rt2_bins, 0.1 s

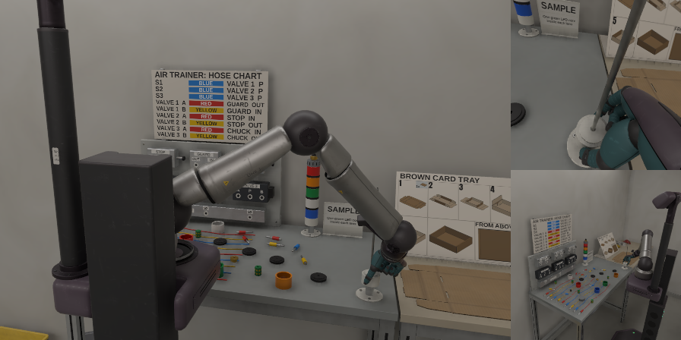R 381 -473 64, 17 39 -90, 91 -41 0, 30, tips 15 14 124, 15 75 125, 6 44 69, -10 41 62, -21 40 56. Base. Camera -793 -395 641, 95 21 -24, 22 -98 1

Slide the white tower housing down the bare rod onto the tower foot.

0 125 123 131 128 128 128 149 128 125 128 128 133 128 128 128 129 128 128 129 128 128 128 128 128 128
